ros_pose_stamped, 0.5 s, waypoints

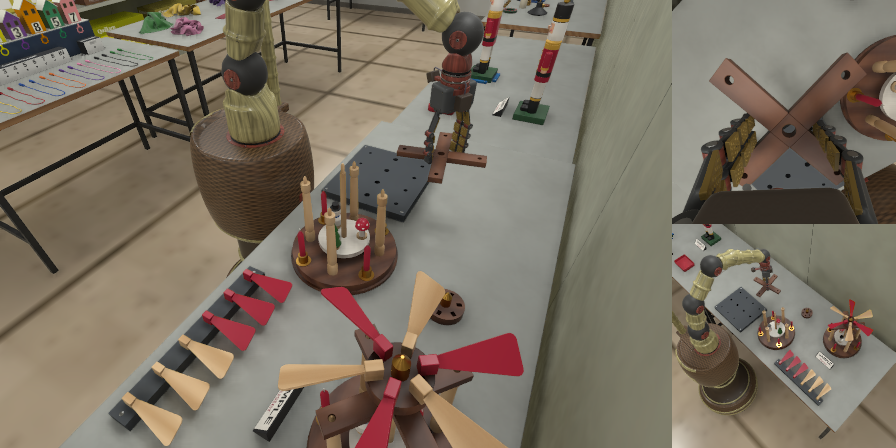R 621 32 200, 1 1 -100, -56 -83 -1, 77. Base. Camera 814 -846 726, -38 65 -66, 87 48 -3
pose: {position: {x: 0.6209, y: 0.0322, z: 0.2000}, orientation: {x: -0.956, y: 0.294, z: -0.003, w: 0.006}}
gripper: {position: 0.0772}
base: {forward: 0.0000, left: 0.0000, turn_left: 0.000}

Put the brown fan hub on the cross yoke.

pose: {position: {x: 0.5248, y: -0.1180, z: 0.2863}, orientation: {x: -0.956, y: 0.294, z: 0.000, w: 0.001}}
gripper: {position: 0.0688}
base: {forward: 0.0001, left: 0.0000, turn_left: 0.000}
